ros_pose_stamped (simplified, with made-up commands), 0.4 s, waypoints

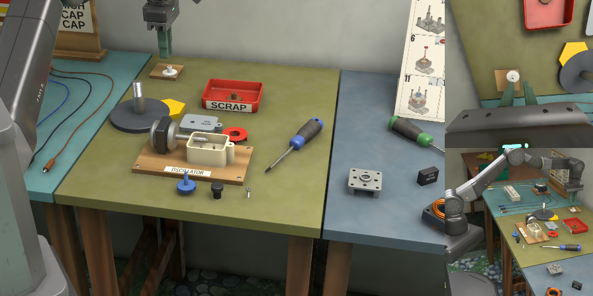R 538 -541 80, 0 0 -100, -75 66 0, 20. Base. Camera -702 -4 700, 73 -40 -56, -49 -87 -1
pose: {position: {x: 0.5382, y: -0.5411, z: 0.0803}, orientation: {x: 0.411, y: -0.912, z: -0.002, w: 0.001}}
gripper: {position: 0.0198}
base: {forward: 0.0000, left: 0.0000, turn_left: 0.000}

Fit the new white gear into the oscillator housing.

pose: {position: {x: 0.5409, y: -0.5403, z: 0.0663}, orientation: {x: 0.407, y: -0.914, z: -0.002, w: 0.001}}
base: {forward: 0.0000, left: -0.0003, turn_left: 0.000}
